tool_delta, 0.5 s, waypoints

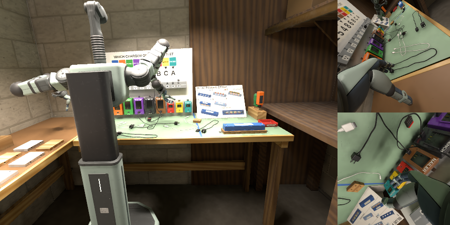R 22 255 1345, 89 46 6, -34 54 77, 38, tips 13 14 104, 20 64 105, 6 65 105, -8 34 56. L -741 273 1273, 1 100 0, -92 1 -38, 81, tips 13 10 103, 18 -89 104, 3 -90 105, -11 -90 102. Base. Camera 447, -1 25 97, 100 5 0

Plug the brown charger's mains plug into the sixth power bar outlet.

R553504544489548548501t500500500i500500500m500501500r500500500 L500500500500500500500 B500500500
